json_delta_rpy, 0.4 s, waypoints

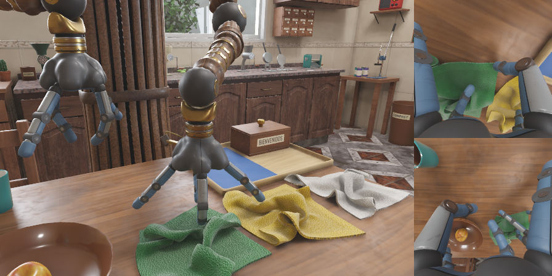R 499 -250 198, 0 0 -100, 71 71 0, 42, tips 0 -30 179, 144 0 160, 0 31 179, -146 0 158. L 637 -29 26, 0 0 -100, -92 40 0, 70, tips 0 45 179, 145 0 159, 0 -44 179, -146 0 157. Base. Camera 1167 -307 389, -83 47 -30, 49 87 0

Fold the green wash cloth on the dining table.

{"right": {"position": {"x": 0.0, "y": 0.0, "z": -0.1}, "thumb": {"thumb_x": 0.0, "thumb_y": 0.4, "thumb_z": -0.4}, "index": {"index_x": 3.2, "index_y": 0.0, "index_z": -3.2}, "middle": {"middle_x": 0.0, "middle_y": -0.1, "middle_z": 0.0}, "ring": {"ring_x": -0.1, "ring_y": 0.0, "ring_z": -0.1}}, "left": {"position": {"x": 9.7, "y": -2.3, "z": 4.9}, "rotation": {"roll": 0.0, "pitch": 0.0, "yaw": -0.1}, "thumb": {"thumb_x": 0.0, "thumb_y": 0.1, "thumb_z": 0.0}, "index": {"index_x": 0.7, "index_y": 0.0, "index_z": -0.6}, "middle": {"middle_x": 0.0, "middle_y": -0.8, "middle_z": 0.0}, "ring": {"ring_x": -0.2, "ring_y": 0.0, "ring_z": -0.3}}, "base": {"forward": 0.1, "left": 0.0, "turn_left": 0.0}}
